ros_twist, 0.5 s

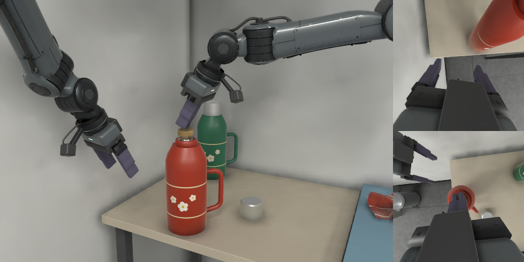R 147 78 281, 15 46 -87, 95 -32 0, 3. L 96 227 179, 38 -29 -88, -60 -80 0, 80. Base. Camera -706 -38 475, 96 10 -24, 10 -100 0

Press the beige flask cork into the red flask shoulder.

right_twist: {linear: {x: 0.000, y: 0.001, z: -0.040}, angular: {x: 0.00, y: 0.00, z: 0.00}}
right_gripper: {position: 0.007}
left_twist: {linear: {x: 0.000, y: 0.000, z: 0.000}, angular: {x: 0.00, y: 0.00, z: 0.00}}
left_gripper: {position: 0.080}
cmd_vel: {linear: {x: 0.000, y: 0.000}, angular: {z: 0.000}}
